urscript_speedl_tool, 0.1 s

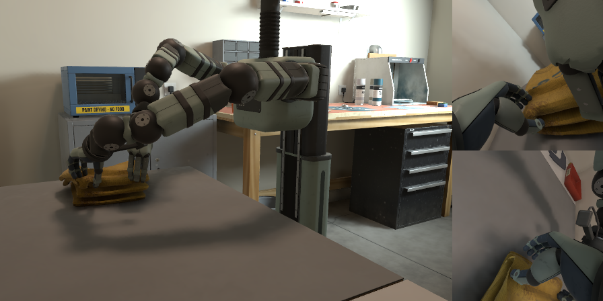R -210 238 932, -16 95 28, 8 29 -95, 40, tips 13 13 104, 18 66 105, 3 66 105, -10 66 102. L -327 240 884, -18 93 32, 74 34 -58, 41, tips 13 -13 104, 18 -66 105, 3 -66 105, -11 -66 102. Base. Camera 310, 0 19 98, 100 -1 0

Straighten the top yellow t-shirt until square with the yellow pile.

speedl(in_tool([0.004, 0.002, -0.011, -0.13, 0.09, 0.08]), a=5) # right
rq_move(128) # right
set_thumb([0.000, 0.000, 0.000]) # right
set_index([0.000, 0.000, 0.000]) # right
set_middle([0.000, 0.000, 0.000]) # right
set_ring([0.000, 0.000, 0.000]) # right
speedl(in_tool([-0.001, 0.007, -0.013, -0.13, -0.07, 0.00]), a=5) # left
rq_move(127) # left
set_thumb([0.000, 0.000, 0.000]) # left
set_index([0.000, 0.000, 0.000]) # left
set_middle([0.000, 0.000, 0.000]) # left
set_ring([0.000, 0.000, 0.000]) # left
set_base([0.000, 0.000, 0.00])
